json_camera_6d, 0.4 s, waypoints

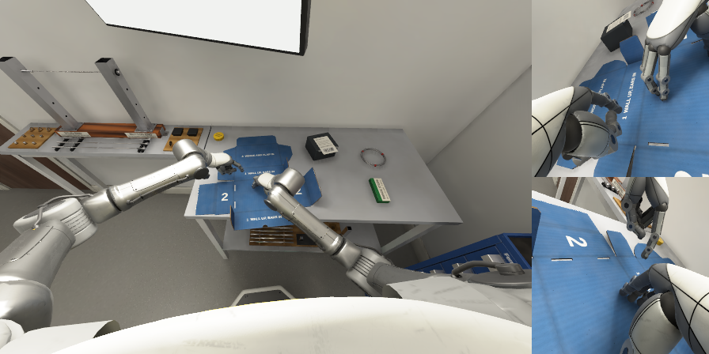R -8 76 812, -1 58 82, -65 -62 43, 104, tips 9 -11 132, 25 113 135, 6 113 135, -11 113 131. L -168 -4 820, 0 60 80, -76 52 -39, 0, tips 27 -85 102, 31 -119 131, 6 -44 70, -11 -41 64. Base. Head -6 53. Camera 1490, 0 -60 -80
{"right": {"position": [-0.008, 0.076, 0.812], "rotation": [-0.756, 0.528, -0.387, -0.655, -0.622, 0.430], "gripper": 0.104, "thumb": [0.009, -0.011, 0.132], "index": [0.025, 0.113, 0.135], "middle": [0.006, 0.113, 0.135], "ring": [-0.011, 0.113, 0.131]}, "left": {"position": [-0.168, -0.004, 0.820], "rotation": [0.654, 0.608, -0.451, -0.757, 0.524, -0.391], "gripper": 0.000, "thumb": [0.027, -0.085, 0.102], "index": [0.031, -0.119, 0.131], "middle": [0.006, -0.044, 0.070], "ring": [-0.011, -0.041, 0.064]}, "base": [0.000, 0.000, 0.000], "head": [-0.109, 0.923]}

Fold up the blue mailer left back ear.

{"right": {"position": [-0.006, 0.086, 0.821], "rotation": [-0.748, 0.533, -0.395, -0.664, -0.597, 0.451], "gripper": 0.092, "thumb": [0.010, -0.006, 0.133], "index": [0.025, 0.113, 0.135], "middle": [0.007, 0.106, 0.138], "ring": [-0.011, 0.113, 0.131]}, "left": {"position": [-0.240, -0.016, 0.793], "rotation": [0.660, 0.599, -0.453, -0.751, 0.524, -0.402], "gripper": 0.000, "thumb": [0.027, -0.085, 0.102], "index": [0.031, -0.118, 0.131], "middle": [0.006, -0.044, 0.069], "ring": [-0.011, -0.041, 0.063]}, "base": [0.000, 0.000, -0.001], "head": [-0.119, 0.923]}
